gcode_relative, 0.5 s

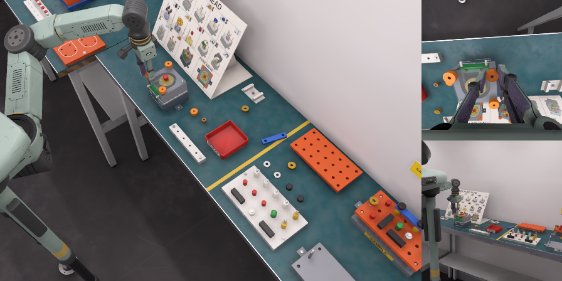R 701 -30 121, 1 0 -100, 37 93 0, 23. Base. Camera 48 -783 1144, 44 34 -83, 58 -82 -3

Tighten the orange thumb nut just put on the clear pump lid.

G91 G1 X-1.0 Y0.5 Z0.6 A0.2 B0.5 C2.2 S38.5
